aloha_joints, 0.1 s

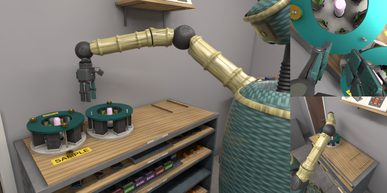R joints 128 6 50 67 -40 -80 22, 861 57 1073, -1 0 -100, -34 94 0, 39. Torso joints 511. Base. Camera 46 690 1362, 56 -78 -28, -81 -59 0
[2.239, 0.101, 0.872, 1.167, -0.706, -1.395, 0.388, 0.34, 0.511, 0.000, 0.000, 0.000]

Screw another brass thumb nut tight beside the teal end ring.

[2.168, 0.085, 0.926, 1.052, -0.772, -1.447, 0.047, 0.34, 0.511, 0.000, 0.000, 0.000]
